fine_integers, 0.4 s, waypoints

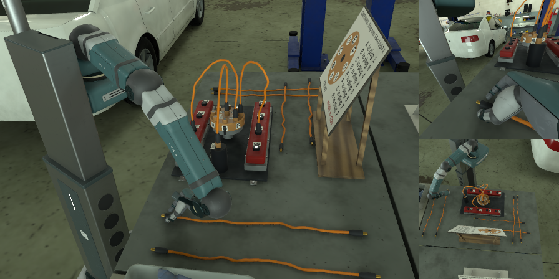R -48 -415 872, -45 55 -71, 81 58 -6, 17, tips 15 25 124, 15 69 125, 7 43 74. Base. Camera -545 -1086 1660, 60 58 -55, 66 -75 -7
-4766,-41548,87176,-11230,-21141,-3814,1651,1482,2479,12449,1464,6925,12539,656,4336,7439,0,0,0

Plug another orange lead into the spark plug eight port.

-4671,-41575,86562,-11227,-21154,-3774,1665,1466,2457,12452,1512,6827,12531,651,4349,7464,-2,0,3
